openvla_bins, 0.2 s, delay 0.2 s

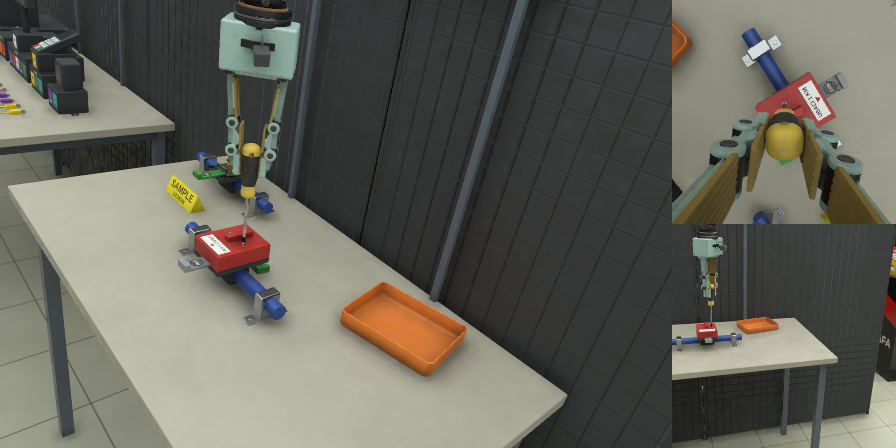R -152 -113 970, -15 87 47, -99 -13 -7, 32. Base. Camera 651, 16 -87 -47

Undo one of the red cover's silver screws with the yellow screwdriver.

128 128 128 137 74 99 0 128 128 128
